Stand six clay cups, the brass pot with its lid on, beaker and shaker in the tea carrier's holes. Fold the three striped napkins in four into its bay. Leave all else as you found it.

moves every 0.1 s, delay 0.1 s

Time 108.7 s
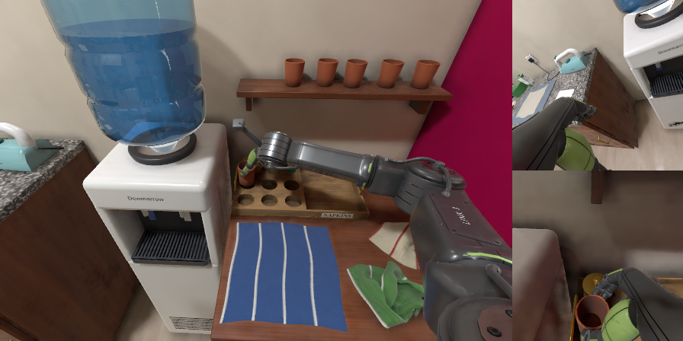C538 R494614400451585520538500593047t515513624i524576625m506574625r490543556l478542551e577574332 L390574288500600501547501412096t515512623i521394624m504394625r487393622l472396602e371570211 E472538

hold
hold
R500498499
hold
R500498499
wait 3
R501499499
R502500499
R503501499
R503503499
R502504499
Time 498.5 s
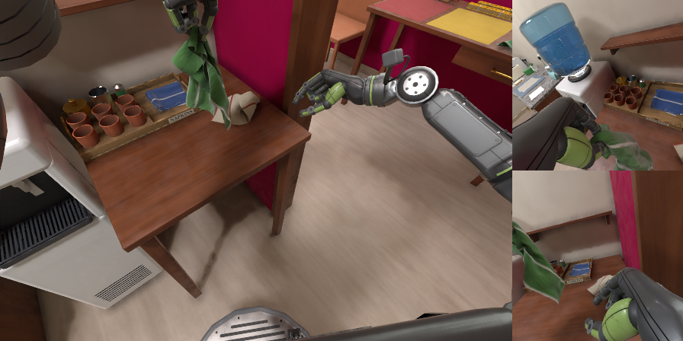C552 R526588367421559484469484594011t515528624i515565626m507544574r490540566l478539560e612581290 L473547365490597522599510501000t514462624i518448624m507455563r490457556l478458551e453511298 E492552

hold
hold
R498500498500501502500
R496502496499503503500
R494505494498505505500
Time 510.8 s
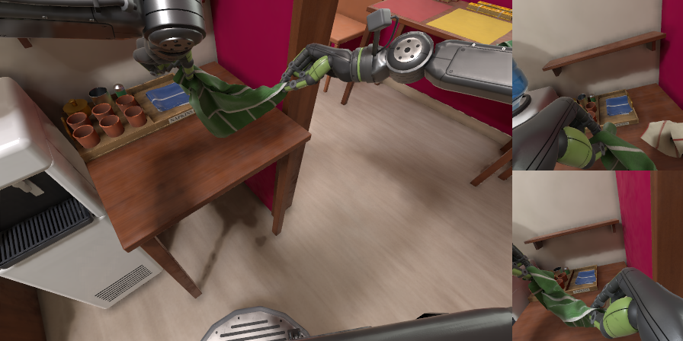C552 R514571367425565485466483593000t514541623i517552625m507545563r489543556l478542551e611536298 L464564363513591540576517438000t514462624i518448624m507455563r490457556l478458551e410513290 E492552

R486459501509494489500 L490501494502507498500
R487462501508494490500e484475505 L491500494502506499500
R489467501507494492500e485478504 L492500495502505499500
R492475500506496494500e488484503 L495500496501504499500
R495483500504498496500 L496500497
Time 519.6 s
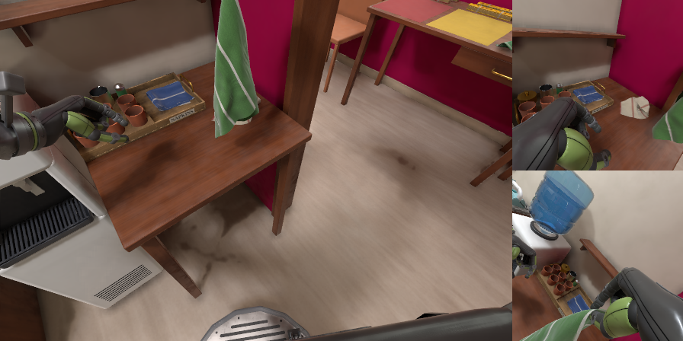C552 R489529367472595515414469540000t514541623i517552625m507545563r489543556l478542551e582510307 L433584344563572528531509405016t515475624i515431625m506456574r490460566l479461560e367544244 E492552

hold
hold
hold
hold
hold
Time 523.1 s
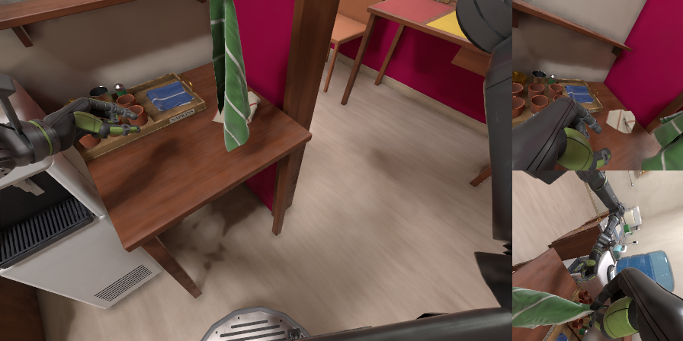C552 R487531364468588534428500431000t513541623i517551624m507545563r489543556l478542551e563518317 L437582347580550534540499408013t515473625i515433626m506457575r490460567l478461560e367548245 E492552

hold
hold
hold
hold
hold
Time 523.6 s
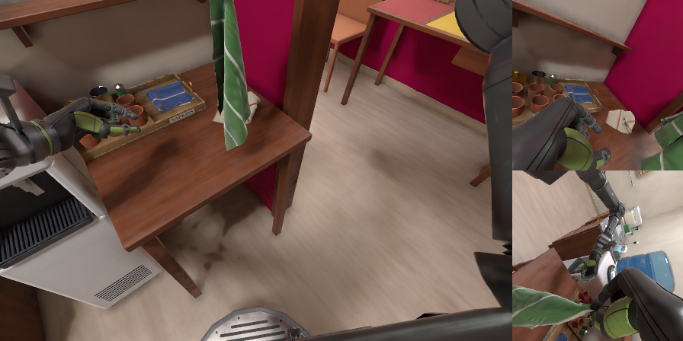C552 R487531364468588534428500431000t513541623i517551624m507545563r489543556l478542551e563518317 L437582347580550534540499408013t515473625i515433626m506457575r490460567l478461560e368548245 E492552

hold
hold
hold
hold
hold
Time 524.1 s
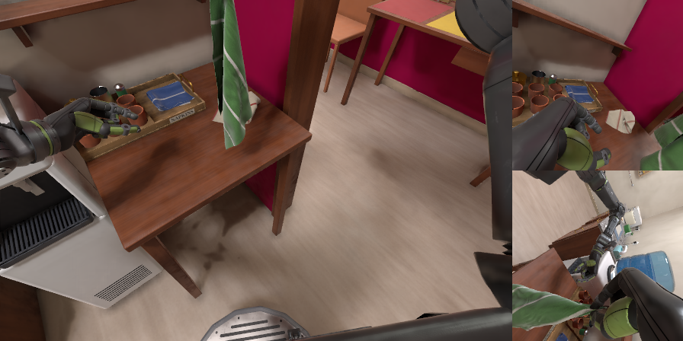C552 R487531364468588534428500431000t513541623i517551624m507545563r489543556l478542551e563518317 L437582347580550534540499408013t515473625i515433626m506457575r490460567l478461560e368548245 E492552

hold
hold
hold
hold
hold
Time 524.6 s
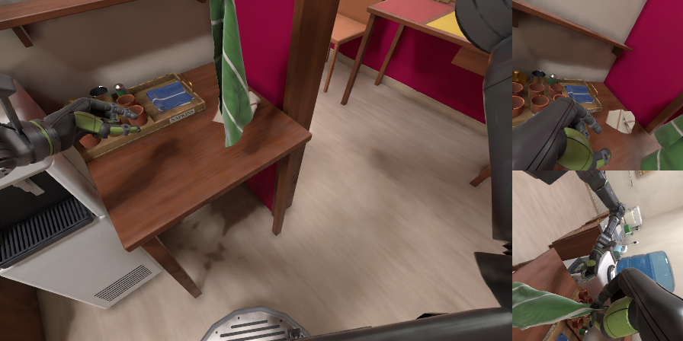C552 R487531364468588534428500431000t513541623i517551624m507545563r489543556l478542551e563518317 L437582347580550534540499408013t515473625i515433626m506457575r490460567l478461560e368548245 E492552

hold
hold
hold
hold
hold
hold
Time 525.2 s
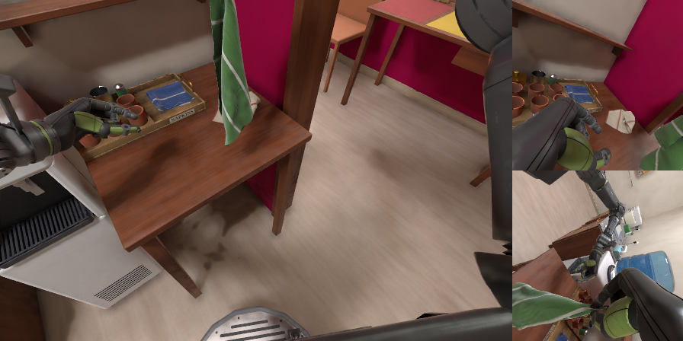C552 R487531364468588534428500431000t513541623i517551624m507545563r489543556l478542551e563518317 L437582347580550534540499408013t515473625i515433626m506457575r490460567l478461560e367548245 E492552

hold
hold
hold
hold
hold
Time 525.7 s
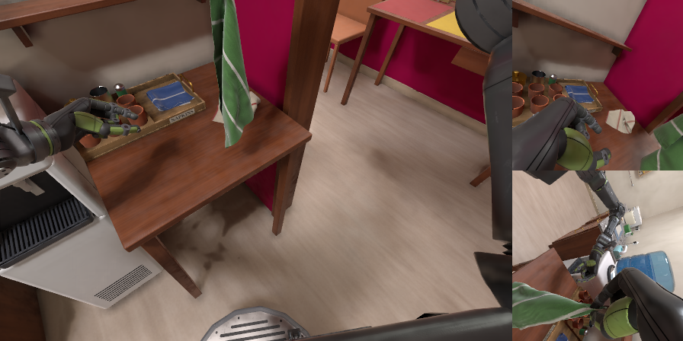C552 R487531364468588534428500431000t513541623i517551624m507545563r489543556l478542551e563518317 L437582347580550534540499408013t515473625i515433626m506457575r490460567l478461560e367548245 E492552

hold
R501499499500501500500 L503499499
R501499499499502500500 L506498500500498500500
R501498499499504500500 L510498501500496500500
R501498500499506500500 L513497502501495500500
R501498500499508500500 L516496503501494499500
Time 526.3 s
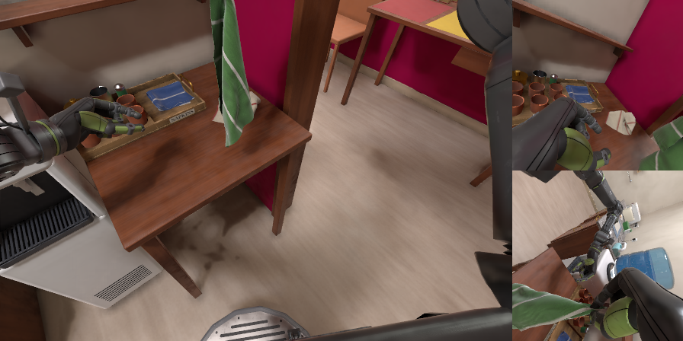C552 R487531364470589534424500435000t513541623i517551624m507545563r489543556l478542551e564518317 L440581348578549538544500410013t515473625i515433626m506457575r490460567l478461560e368550248 E492552

R501499500498508500500 L518496503501493499500i500501500
R501499500498509500500 L518496503501492499500
R501499500498509500500 L518496503501492499500e506502521
R501498500498509500500 L519496503501492499500e508500524
R501498500498509500500 L519495504501492499500t500499500
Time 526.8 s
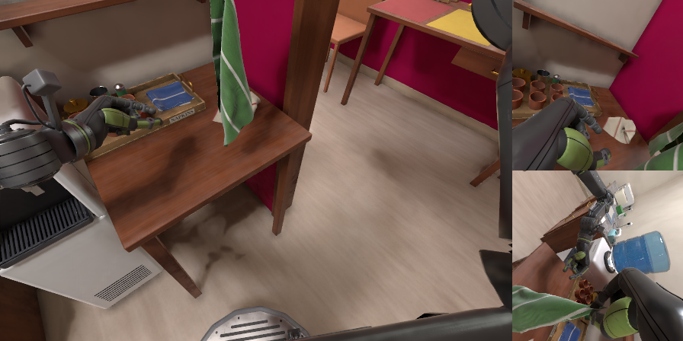C552 R487531365476591535414498449000t513541623i517551624m507545563r489543556l478542551e566516316 L449580351573547550557500418013t515473625i515433626m506457575r490460567l478461560e371552258 E492552

R501498500498509500500e503494496 L519495504501492499500
R500498500498509500500 L518495503502492499500
R500498500498508499500 L516497502501493499500
R501499500499506499500 L514498502500494499500
R501499499500505500500 L511497502501496500500
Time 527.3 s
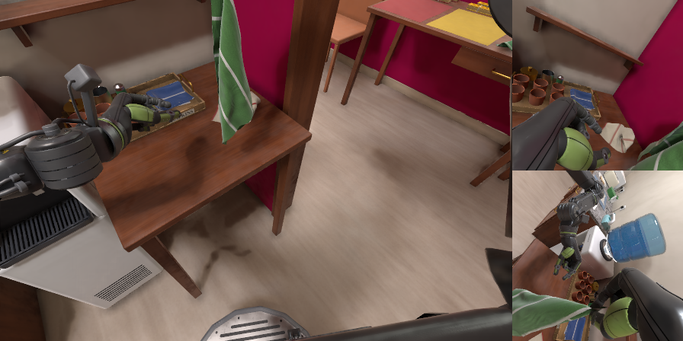C552 R487531366483592535407497462000t513541623i517552624m507545563r489543556l478542551e567514314 L457578353566544560567500426012t515472624i515433626m506457575r490460567l478461560e376553270 E492552

R501499499500503500500 L507498501501498500500
L504498499500499500500
hold
L501499499
hold
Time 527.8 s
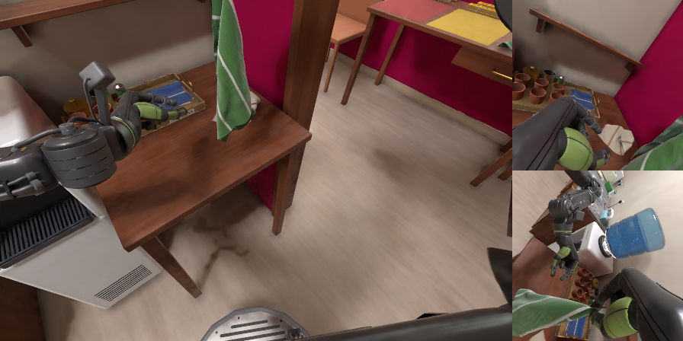C552 R487530366484592536406498465000t513541623i517552624m507545563r489543556l478542551e568513314 L459577354565544562569500427012t515472624i515433626m506457575r490460567l478461560e378554273 E492552

hold
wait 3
L502498500500499500500
L504497501500498500500
L508494503500496500500e507504512
L510492505500495500500e513509517
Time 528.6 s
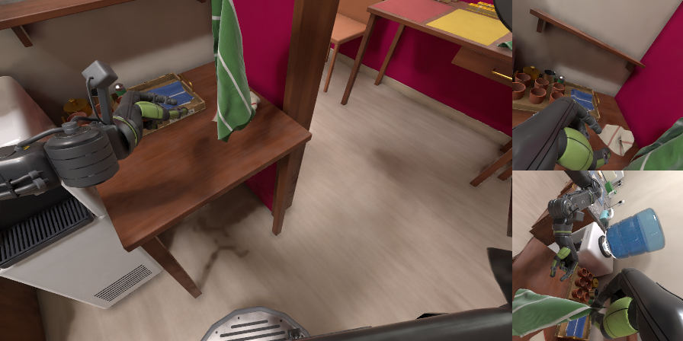C552 R487531366484592536407498465000t513541623i517552624m507545563r489543556l478542551e568513314 L460577355564544563570500429012t515472624i515433626m506457575r490460567l478461560e380554275 E492552

L513492506500494500500e517510521
L514491506500493501500e521509524
L515490507500492500500e521510524
L515491507500493500500e522514522
L514493507501495500500e520512518
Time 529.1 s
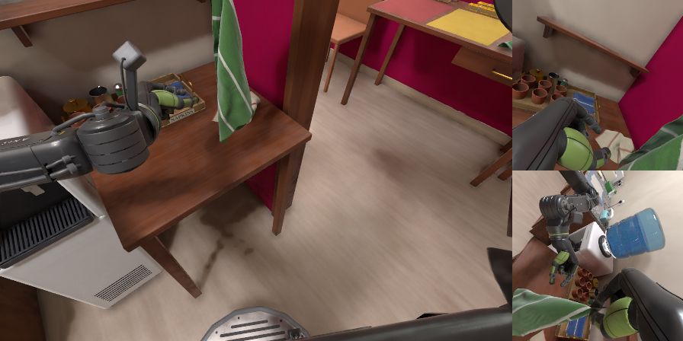C552 R487531366484592535407497465000t513541623i517552624m507545563r489543556l478542551e567513314 L466572359556544571579500438012t515472624i515433626m506457575r490460567l478461560e390560287 E492552

L512495506500496500500e518509515
L511496506e515505512
L511497505e511502509
L510498504e508499507
L509498503
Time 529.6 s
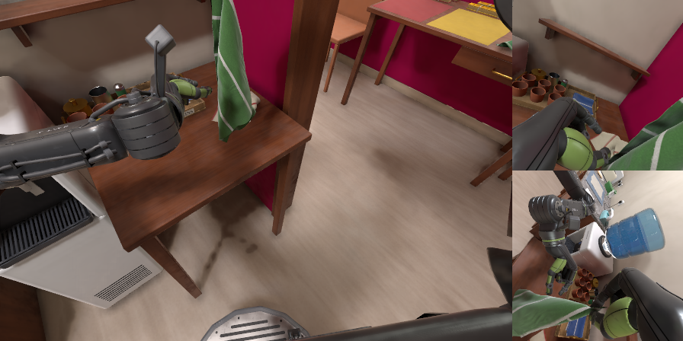C552 R487531366484592536407497465000t513541623i517552624m507545563r489543556l478542551e567513314 L472571362552544573581500442012t515472624i515433626m506457575r490460567l478461560e397562293 E492552

L506499502
L503499501
L501499500
hold
hold
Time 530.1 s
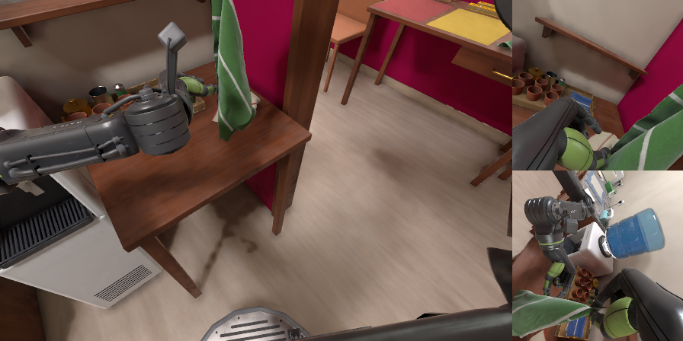C552 R487531365484592536407497465000t513541623i517552624m507545563r489543556l478542551e567513314 L475571364552544573581500442012t515472624i515433626m506457575r490460567l478461560e399562294 E492552

hold
hold
hold
hold
L501499498
L503499498e503508501
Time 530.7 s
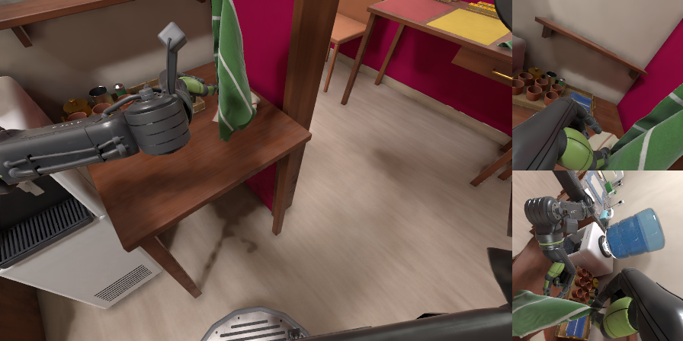C552 R487531366484592536407497465000t513541623i517552624m507545563r489543556l478542551e567513314 L475571363552544573581500442012t515472624i515433626m506457575r490460567l478461560e399562294 E492552

L506500499e507511503
L507500501e509510504
L507500504
L506500506501499500500
L506502507
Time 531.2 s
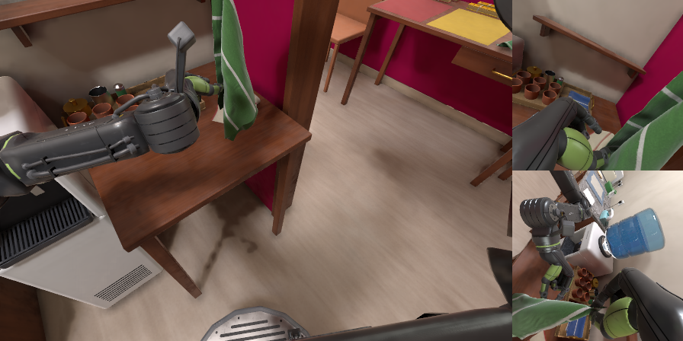C552 R487530366484592536407497465000t513541623i517552624m507545563r489543556l478542551e567513314 L478571365552544573582500442012t515472624i515433626m506457575r490460567l478461560e402566296 E492552

L505503508
L504505506
L502508504
L501511502
L500513500
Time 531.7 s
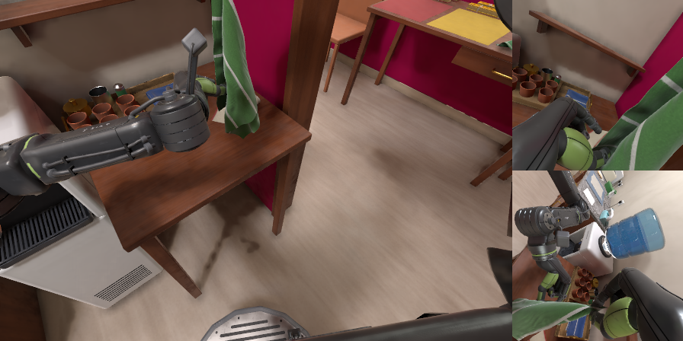C552 R487531365484592536407497465000t513541623i517552624m507545563r489543556l478542551e567513314 L479575369552544574582500442012t515472624i515433626m506457575r490460567l478461560e405569297 E492552

L499514499
L499513499
L500510499e501512497
L500506499e501512497
Le501508498
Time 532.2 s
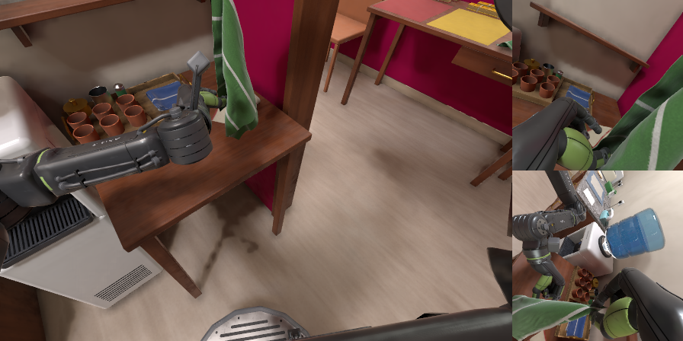C552 R487530366484592536407497465000t513541623i517552624m507545563r489543556l478542551e567513314 L479582369552544574582500442012t515472624i515433626m506457575r490460567l478461560e405574295 E492552

hold
hold
hold
hold
hold
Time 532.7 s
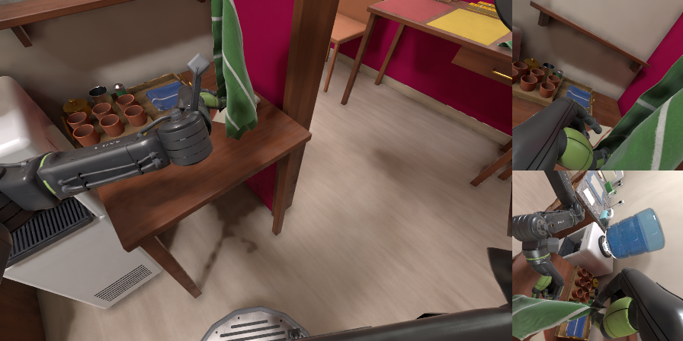C552 R487530365484592536407497465000t513541623i517552624m507545563r489543556l478542551e567513314 L479582369552544574582500443012t515472624i515433626m506457575r490460567l478461560e405575295 E492552

L500499499
hold
hold
hold
hold
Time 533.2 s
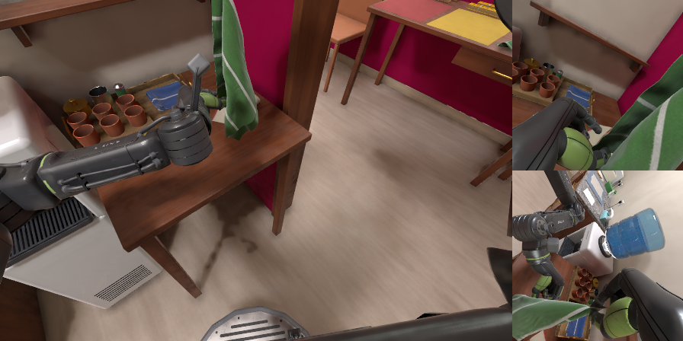C552 R487530366484592536407497465000t513541623i517552624m507545563r489543556l478542551e567513314 L479582369552544574582500443012t515472624i515433626m506457575r490460567l478461560e405575295 E492552

hold
Lt500499500i500502500
hold
L501500498t501491498i501510498m500500499r500500498l501500499
L501501497500501500500t500495500i500505500m499500500r500500499
L502502497t500489497i501512497m500500499r500500499
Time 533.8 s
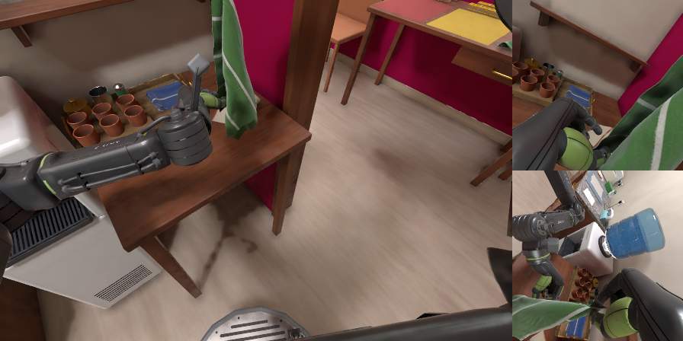C552 R487530365484592536407497465000t513541623i517552624m507545563r489543556l478542551e567513314 L479582369552544574582500442004t516467624i516440625m506457574r490460566l479461560e405575295 E492552

L501502498t499499501i500501501m500500501r500500501
L501502498t500495498i501506498m500500499r500500499
L501501498t502485495i503515494m500500497r500500497l500500498
L501500498t500498499i500503499m500500499r500499500l500500501
Lt501489496i502511496m500500499r500500499l500500499
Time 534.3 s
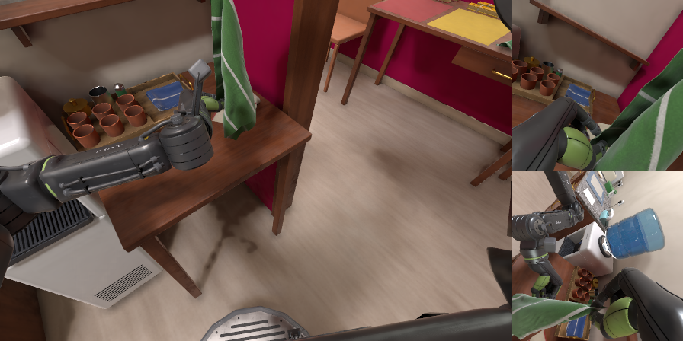C552 R487530366484592536407497465000t513541623i517552624m507545563r489543556l478542551e567513314 L480584368552544573581500442000t516461623i517447624m506457572r490460564l479461558e405576295 E492552

L500499498t502478490i503521489m500500497r500500497l500500498
Lt502477489i504523488r500500497l501500497
L500499499t502479491i503521490m500500497r500500497l501499497
Lt502481492i503518491m500500497r500500497
Lt502484494i503515494m500500497l500500498
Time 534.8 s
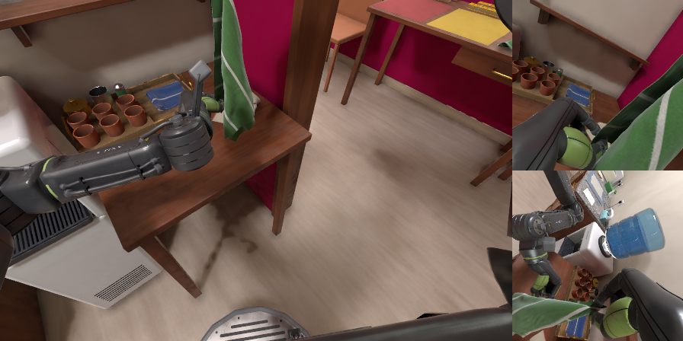C552 R487530366484592536407497465000t513541623i517552624m507545563r489543556l478542551e567513314 L480584368552544573581500442000t515461623i517448624m506456569r490460561l479460555e405576295 E492552

Lt501485495i502513495m500500497r500499497l500500498
Lt500486495i500511495m500500497l500500498
Lt500486495i497511495m500500497r500499498l500499498
Lt502487496i501511496m500499498r499499498
Li502510496l500499499
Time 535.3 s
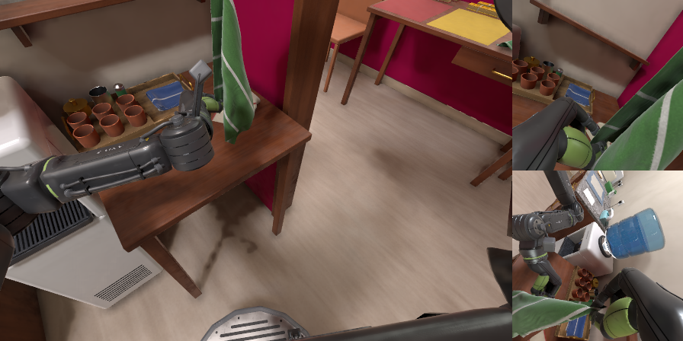C552 R487531366484592536407497465000t513541623i517552624m507545563r489543556l478542551e567513314 L480584368552544573581500442000t514461624i517448624m506456564r490459557l479460552e405576295 E492552

Lt503488496m500499499r500499499l500499499
Lr500498499
Lt502488496
Li501510496
hold
